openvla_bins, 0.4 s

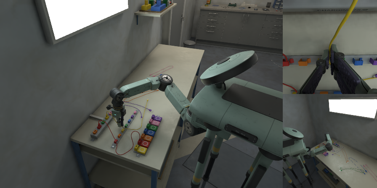R -146 206 1295, 1 82 57, 40 -53 75, 2. Base. Camera 1810, -1 -82 -57

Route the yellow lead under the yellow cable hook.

120 141 117 128 160 150 0 128 128 128
